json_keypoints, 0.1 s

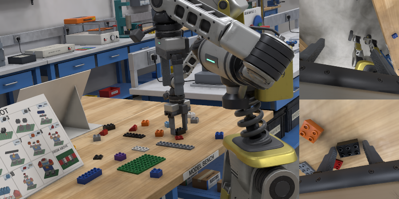R 105 -496 18, 0 0 -100, -86 -51 0, 62. L 311 290 380, 0 0 -100, 0 -100 0, 110. Base. Camera 594 1448 628, -18 -96 -23, -97 21 -8
{"right": {"points": [105.0, -496.1, 138.2, 140.3, -475.1, 18.2, 70.0, -517.3, 18.2]}, "left": {"points": [310.6, 290.1, 500.1, 310.6, 225.1, 380.1, 310.5, 355.1, 380.0]}, "base": [0.0, 0.0, 0.000]}

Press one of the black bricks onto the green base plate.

{"right": {"points": [105.1, -495.8, 138.4, 123.3, -485.2, 18.4, 87.3, -506.8, 18.4]}}
